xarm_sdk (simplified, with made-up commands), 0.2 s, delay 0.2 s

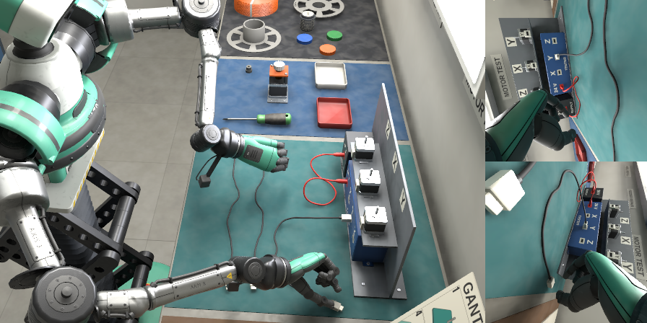R 636 -255 900, 75 -31 -59, 38 92 0, 14, tips 15 27 124, 15 67 126, 6 44 74, -10 40 66, -22 39 59. L 512 102 943, 41 70 -59, -86 50 0, 14, tips 15 -26 124, 15 -67 125, 7 -44 75, -10 -40 66, -21 -39 60. Base. Camera 499 -865 1840, -6 73 -68, 100 7 0
right.set_servo_cartesian([636.3, -254.7, 900.0, -179.9, 54.1, 157.5])
right.set_gripper_position(124)
right.move_thumb(15.0, 26.5, 124.4)
right.move_index(15.0, 67.1, 125.8)
right.move_middle(6.4, 44.0, 74.3)
right.move_ring(-9.5, 40.5, 66.1)
right.move_little(-21.6, 38.9, 59.1)
left.set_servo_cartesian([511.8, 101.7, 943.4, -179.9, 54.0, -120.2])
left.set_gripper_position(125)
left.move_thumb(14.7, -26.4, 124.5)
left.move_index(15.0, -67.1, 125.5)
left.move_middle(6.6, -44.0, 74.7)
left.move_ring(-9.6, -40.3, 65.7)
left.move_little(-21.5, -38.6, 59.9)
base.move(0.0, 0.0, 0.0)

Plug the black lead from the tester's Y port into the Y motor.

right.set_servo_cartesian([636.3, -254.7, 899.8, -179.9, 54.1, 157.5])
right.set_gripper_position(122)
right.move_thumb(15.1, 26.7, 124.4)
right.move_index(14.3, 67.3, 126.1)
right.move_middle(6.4, 44.1, 74.5)
right.move_ring(-9.6, 40.2, 65.3)
right.move_little(-21.3, 38.9, 58.4)
left.set_servo_cartesian([492.4, 155.2, 931.6, -179.1, 54.0, -100.9])
left.move_thumb(14.5, -25.9, 124.8)
left.move_index(14.5, -67.4, 125.5)
left.move_ring(-9.7, -40.2, 65.7)
left.move_little(-21.3, -38.6, 60.0)
